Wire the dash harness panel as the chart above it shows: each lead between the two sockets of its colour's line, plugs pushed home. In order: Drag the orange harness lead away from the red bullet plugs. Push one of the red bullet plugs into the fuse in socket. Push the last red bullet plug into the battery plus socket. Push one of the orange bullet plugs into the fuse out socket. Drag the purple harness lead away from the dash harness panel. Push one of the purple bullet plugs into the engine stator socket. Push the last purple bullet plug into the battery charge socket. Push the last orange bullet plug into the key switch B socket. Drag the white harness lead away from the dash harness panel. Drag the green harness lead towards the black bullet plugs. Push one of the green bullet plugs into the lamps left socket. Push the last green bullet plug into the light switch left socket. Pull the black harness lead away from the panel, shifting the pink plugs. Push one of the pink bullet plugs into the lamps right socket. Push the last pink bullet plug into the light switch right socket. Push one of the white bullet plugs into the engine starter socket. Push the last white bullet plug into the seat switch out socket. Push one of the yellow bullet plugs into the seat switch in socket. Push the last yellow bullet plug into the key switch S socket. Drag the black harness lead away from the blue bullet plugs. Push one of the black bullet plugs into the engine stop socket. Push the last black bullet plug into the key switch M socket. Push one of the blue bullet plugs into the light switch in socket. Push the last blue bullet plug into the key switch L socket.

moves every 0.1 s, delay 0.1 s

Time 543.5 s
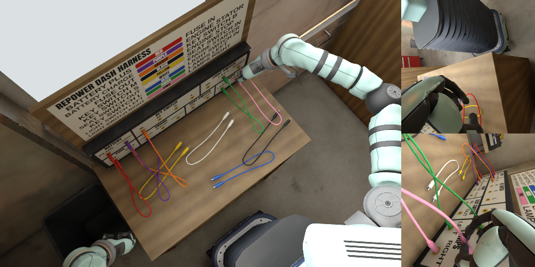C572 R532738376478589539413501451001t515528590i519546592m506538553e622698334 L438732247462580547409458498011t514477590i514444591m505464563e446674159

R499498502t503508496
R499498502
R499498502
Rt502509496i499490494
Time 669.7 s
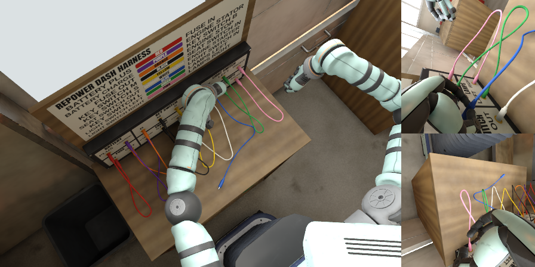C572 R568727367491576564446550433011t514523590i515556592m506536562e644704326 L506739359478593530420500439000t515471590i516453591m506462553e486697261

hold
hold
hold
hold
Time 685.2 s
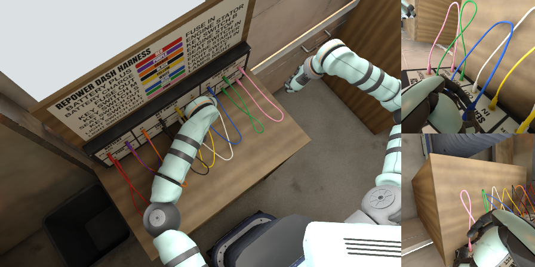C572 R569727367491576564446550433011t514523590i515556592m506536562e644704326 L494739346448581527423469444001t513471590i517454592m506461552e473696255

L499498502494493495500
L499499502494493495500
L498498502497496497500
L497498502
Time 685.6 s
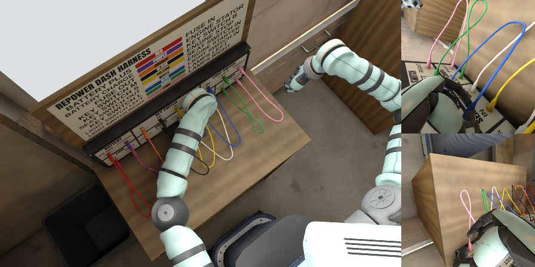C572 R569727367491576564446550433011t514523590i515556592m506536562e644704326 L494739348452586514427469439001t513471590i518454592m506461552e479694258

L497498501
L497498501500500500500t503493497m500501501
L498498501
L498498501t503492496i500509494
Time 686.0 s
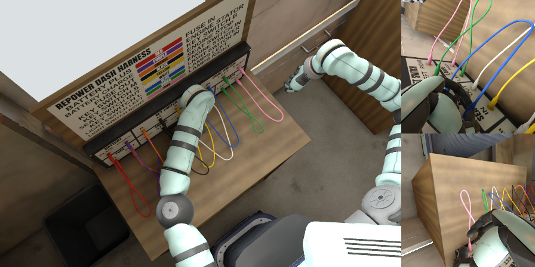C572 R569727367491576564446550433011t514523590i515556592m506536562e644704326 L492739349453587513427470439001t513471590i518454592m506462552e481694259

Lt502490495i500510493
Lt502488494i500512492
Lt502487493i501513490
Lt502485492i502515489
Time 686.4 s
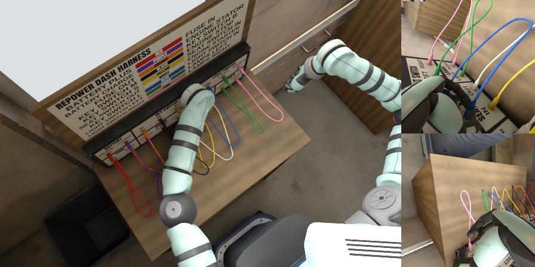C572 R569727367491576564446550433011t514523590i515556592m506536562e643704326 L493739350453587513427470439001t515471590i517453592m506462553e483694260

Lt502484491i503516488
hold
hold
L498498497
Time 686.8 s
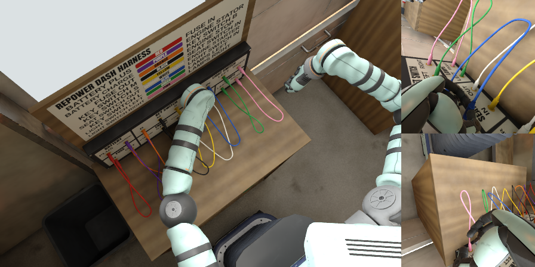C572 R569727367491576564446550433011t514523590i515556592m506536562e643704326 L493739350453587513427470439001t515471590i516453592m506462553e483694260

L499498496
L502499495t502486493i503514490
L503498494t502490495i502511493m500500499
L502497494t502493497i502508495
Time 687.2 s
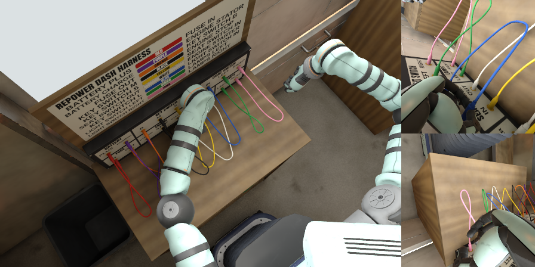C572 R568727368491576564446550433011t514523590i515556592m506536562e643704326 L493739349453587513427470439000t514471590i516454592m506462553e481694259

hold
L500499498
Lm500500501
hold
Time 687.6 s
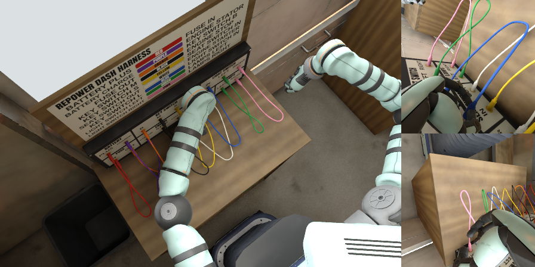C572 R569727367491576564446550433011t514523590i515556592m506536562e644704326 L493739348452587513427470439001t515471590i519454592m506462552e480694259

hold
hold
hold
L500498497
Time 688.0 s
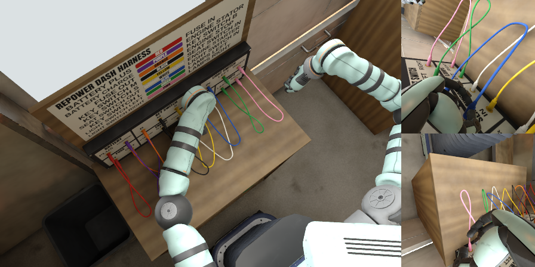C572 R569727367491576564446550433011t514523590i515556592m506536562e644704326 L493739348453587513427470439001t515471590i519454592m506462553e480694259

L500497497
hold
hold
hold
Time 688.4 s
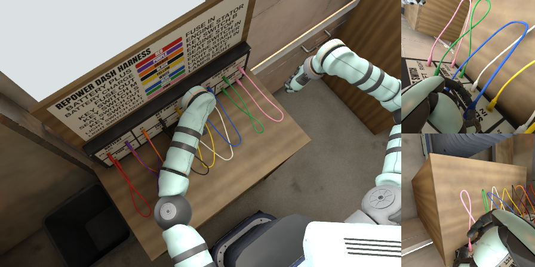C572 R569727367491576564446550433011t514523590i515556592m506536562e644704326 L493739348452587513427470439001t515471590i519454592m506462553e480694258

hold
L500497499502497501500
L499497501503494502500
L499497501502495502500
L499497500
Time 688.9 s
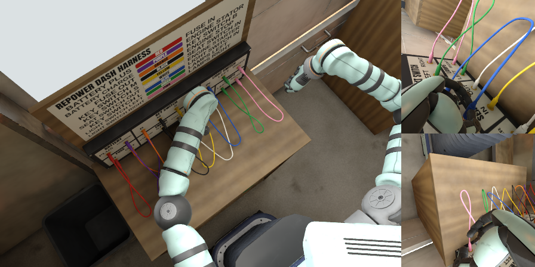C572 R569727367491576564446550433011t514523590i515556592m506536562e644704326 L493739349450586513431470434001t515471590i519454592m506462553e480694258

L499498500501500500500
L498498500
L498498500
L498498500
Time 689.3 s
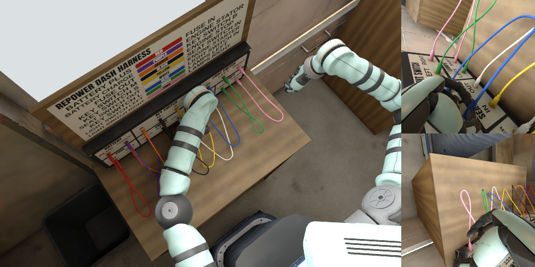C572 R569727367491576564446550433011t514523590i515556592m506536562e644704326 L492738350450585513432470433001t515471590i519454592m506462553e480694259

L498498500t503493497i499508494
Lt502492497i499509494
Lt502490496i499511493
Lt502488495i500512492
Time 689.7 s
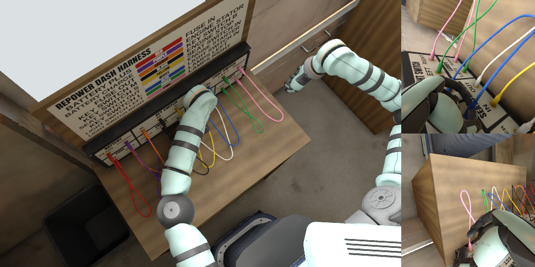C572 R569727367491576564446550433011t514523590i515556592m506536562e644704326 L492738350450585513432470433001t516471590i518454592m506462553e481694259

Lt502487494i501514491
Lt503485492i503515489
Lt503484491i504516488
hold
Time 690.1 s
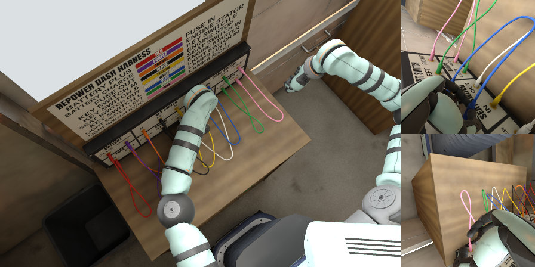C572 R569727367491576564446550433011t514523590i515556592m506536562e644704326 L492738350450586513432470434001t516471590i516453592m506462553e481694259

L496498499
L495497499
L494497500
L493497500
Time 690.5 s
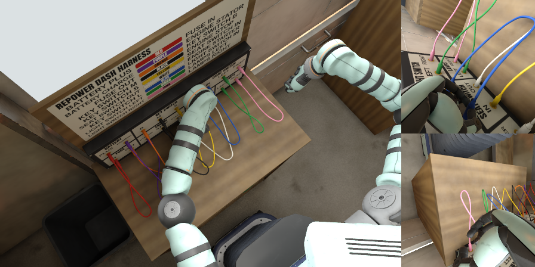C572 R569727367491576564446550433011t514523590i515556592m506536562e644704326 L492738350450586513431470434000t516471590i516453592m506462553e482694259

L493497500
L492497501
L492497501
L492497502t501486494i504517487
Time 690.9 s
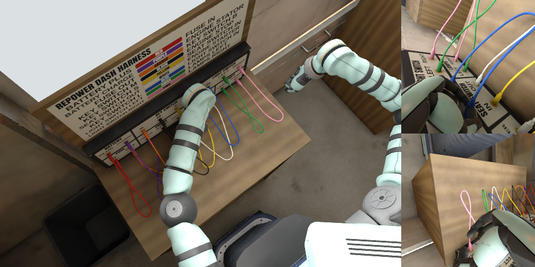C572 R569727367491576564446550433011t514523590i515556592m506536562e643704326 L491738351450586513431470434000t517470589i516453592m506462553e483694260

L492497502t500485492i504517488
L492497502
hold
L494497500
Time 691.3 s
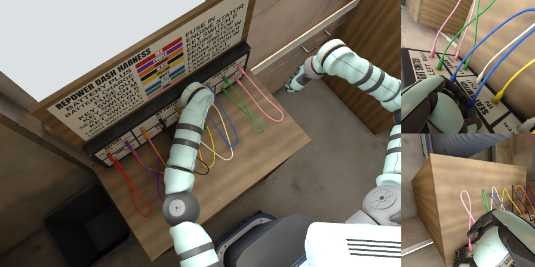C572 R569727367491576564446550433011t514523590i515556592m506536562e643704326 L490738352450586513431470434000t517470589i516453592m506462553e484694260

hold
hold
L496497498t500489494i503514491
L497497496t500496498i501505497
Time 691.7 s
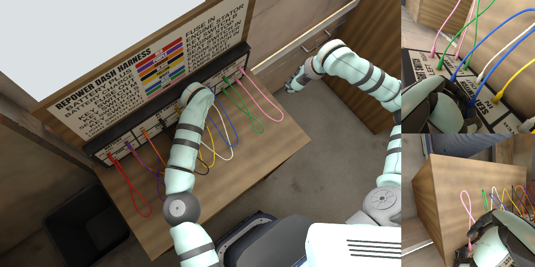C572 R569727367491576564446550433011t514523590i515556592m506536562e643704326 L490738352450585513431470434000t517470589i515452592m506462553e484694261

Lt500501500i500500499
L498497496t500502500i500499500
L501494495i500499500
L504491493t501502501i500499500
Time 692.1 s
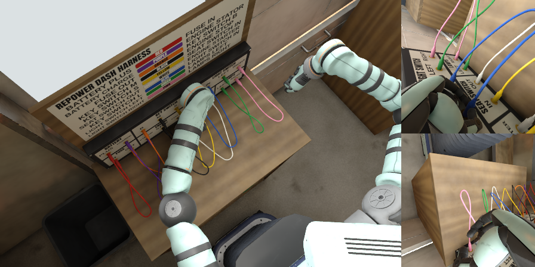C572 R568727367491576564446550433011t514523590i515556592m506536562e643704326 L490738351450585513432470433003t517472589i515450593m506462553e482694260

L508484488t499506501i499494499m500500501
L508479481500501500500t498510502i498488498m500501505e485488494
L497481470499503501500t497516502i498484499m500500505
L483486460498505502500t497516505i498483502m500500505
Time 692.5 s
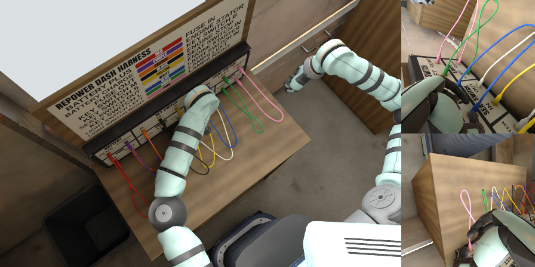C572 R569727367491576564446550433011t514523590i515556592m506536562e644704326 L493731346449585514431470434014t516479590i514442592m506463555e477690257

L470492455497506502500t498515508i499486506m500500505
L463496454497506502500t498509505
L461498453497506502500t499506503i500496504m500500503
L460498452497506503500
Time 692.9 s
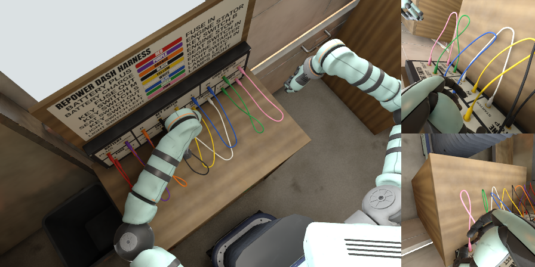C572 R568727367491576564446550433011t514523590i515556592m506536562e644704326 L479729327447583517427465441038t513495597i513425597m506463561e459689243

L460498452497506503500
L460497452497506503500
L459498452497506503500
L459498452498506502500
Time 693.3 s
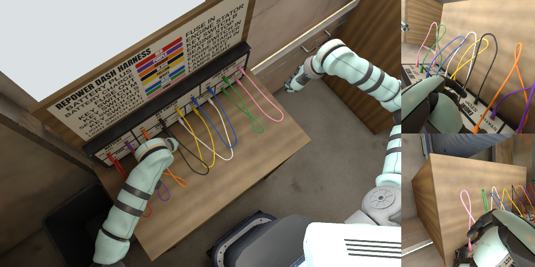C572 R569727367491576564446550433011t514523590i515556592m506536562e644704326 L462728306445581520423460450041t513497598i513425599m506463562e445689223

L459498452498506503500
L460498452497506503500
L460498452497506503500
L460498453498506503500
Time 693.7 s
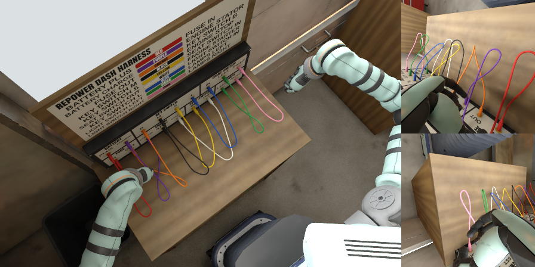C572 R568727367491576564446550433011t514523590i515556592m506536562e644704326 L444728286443579523421456458041t513497598i513425599m506463562e438688200

L462498455498506503500
L465498458498506503500
L471498465499504503500
L478498473499503502500
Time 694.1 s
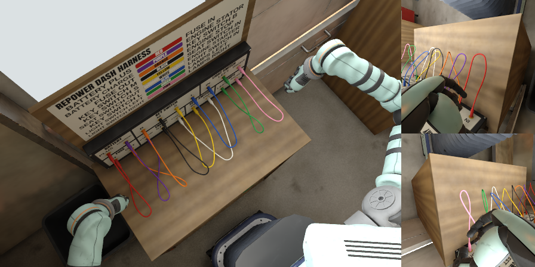C572 R568727367491576564446550433011t514523590i515556592m506536562e644704326 L428727267442577527419451466041t513497598i513425599m506463562e438685180

L486498481
L492497488
L497498494
hold
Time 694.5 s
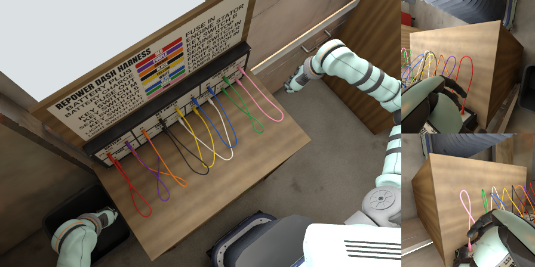C572 R568727367491576564446550433011t514523590i515556592m506536562e643704326 L422727260442577528419450468041t513497598i513425599m506463562e440682172

hold
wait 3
L501499500
L501499501
hold
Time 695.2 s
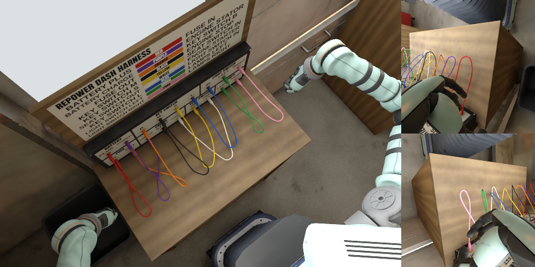C572 R568727367491576564446550433011t514523590i515556592m506536562e643704326 L423727261442577527419450468041t513497598i513425599m506463562e440682172

hold
hold
hold
hold
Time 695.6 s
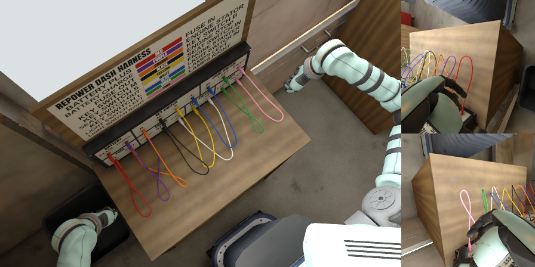C572 R568727367491576564446550433011t514523590i515556592m506536562e643704326 L423727261442577527419450468041t513497598i513425599m506463562e440682172

hold
hold
hold
hold
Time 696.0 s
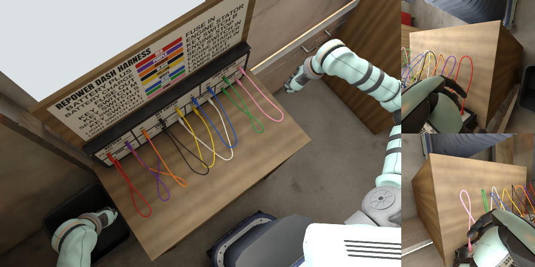C572 R568727367491576564446550433011t514523590i515556592m506536562e643704326 L422727261442577527419450468041t513497598i513425599m506463562e440682172

done
